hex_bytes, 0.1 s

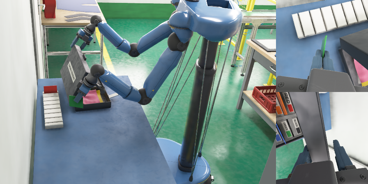R -343 853 2008, -56 81 -19, -77 -59 -26, 52. L -261 964 1546, -49 87 8, 16 1 99, 6. Base. Camera 1102, 4 50 87, 100 -8 0

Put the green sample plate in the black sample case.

7FE88C8278458068027367D68207E37E3803838F1D800800800
